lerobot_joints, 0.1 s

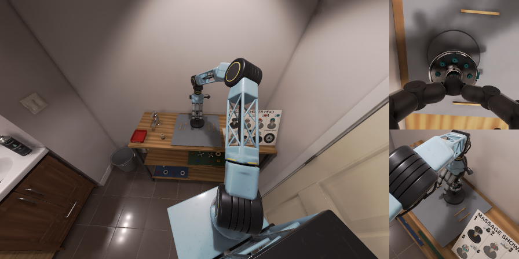R joints 33 55 34 76 -32 59 -150, 847 -187 176, 0 1 -100, -92 40 0, 19, tips 0 -23 158, 30 101 173, 0 19 160, -30 101 173. Torso joints 578. Camera 14 173 909, 63 -25 -73, -37 -93 0
{"j1.pos": 32.8, "j2.pos": 54.6, "j3.pos": 33.9, "j4.pos": 75.7, "j5.pos": -31.6, "j6.pos": 59.3, "j7.pos": -150.3, "grip.pos": 13, "thumb_x.pos": 0.0, "thumb_y.pos": -23.2, "thumb_z.pos": 158.0, "index_x.pos": 30.3, "index_y.pos": 101.1, "index_z.pos": 172.9, "middle_x.pos": 0.0, "middle_y.pos": 19.2, "middle_z.pos": 160.4, "ring_x.pos": -30.3, "ring_y.pos": 101.3, "ring_z.pos": 173.3, "t1.pos": 577.7}

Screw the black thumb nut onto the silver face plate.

{"j1.pos": 32.7, "j2.pos": 54.9, "j3.pos": 33.8, "j4.pos": 75.7, "j5.pos": -31.7, "j6.pos": 58.9, "j7.pos": -150.2, "grip.pos": 3, "thumb_x.pos": 0.0, "thumb_y.pos": -19.7, "thumb_z.pos": 156.1, "index_x.pos": 30.3, "index_y.pos": 100.9, "index_z.pos": 173.0, "middle_x.pos": 0.0, "middle_y.pos": 13.7, "middle_z.pos": 158.1, "ring_x.pos": -30.3, "ring_y.pos": 100.9, "ring_z.pos": 173.5, "t1.pos": 577.7}
